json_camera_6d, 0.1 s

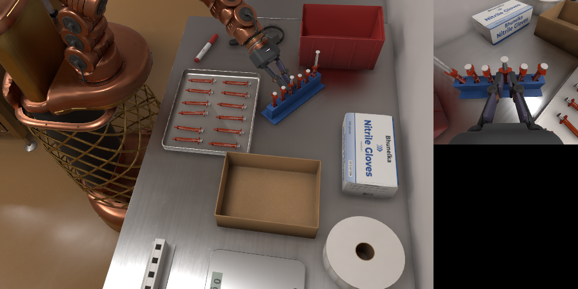R 201 -170 1126, 60 80 1, -77 57 -29, 9. Camera 932, -9 -55 -83
{"arm": {"position": [0.201, -0.170, 1.126], "rotation": [0.234, -0.163, -0.958, -0.768, 0.573, -0.285], "gripper": 0.009}}

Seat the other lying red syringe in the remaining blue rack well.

{"arm": {"position": [0.201, -0.170, 1.127], "rotation": [0.234, -0.163, -0.958, -0.768, 0.574, -0.285], "gripper": 0.007}}
